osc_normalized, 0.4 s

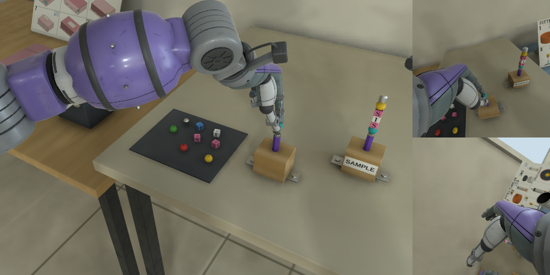R 488 -339 334, 78 61 12, 62 -78 -10, 96, tips 15 -12 123, 21 106 124, 4 106 125, -13 107 122. L 639 -158 112, -5 -33 -94, -100 5 4, 2, tips 16 -33 124, 16 -57 126, 6 -44 68, -10 -41 60. Camera 130 -214 500, 72 26 -64, 32 -95 -3

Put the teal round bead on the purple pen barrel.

[0.000, 0.000, 0.000, 0.000, 0.000, 0.000, -1.00, 0.000, 0.000, 0.000, 0.000, 0.000, 0.000, 0.000, 0.000, 0.000, 0.000, 0.000, 0.000, -0.001, -0.001, -0.041, 0.000, 0.000, 0.000, 1.00, 0.000, 0.000, 0.000, 0.000, 0.000, 0.000, 0.000, 0.000, 0.000, 0.000, 0.000, 0.000]
